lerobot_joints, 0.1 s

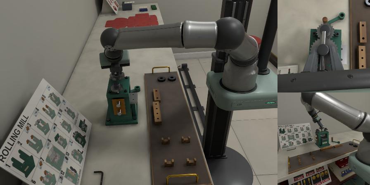R joints 29 59 -79 86 27 70 71, 100 -554 243, -54 -7 -84, -11 99 0, 22. Torso joints 513. Base. Camera 973 -439 718, -83 -3 -56, 1 100 -7
{"j1.pos": 28.6, "j2.pos": 58.6, "j3.pos": -79.2, "j4.pos": 86.0, "j5.pos": 26.5, "j6.pos": 69.9, "j7.pos": 71.5, "grip.pos": 20, "t1.pos": 512.6, "forward.pos": 0.0, "left.pos": 0.0, "turn_left.pos": 0.0}

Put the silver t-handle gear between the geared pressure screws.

{"j1.pos": 28.6, "j2.pos": 59.0, "j3.pos": -78.8, "j4.pos": 86.5, "j5.pos": 26.8, "j6.pos": 69.2, "j7.pos": 71.7, "grip.pos": 0, "t1.pos": 512.8, "forward.pos": 0.1, "left.pos": 0.0, "turn_left.pos": 0.0}
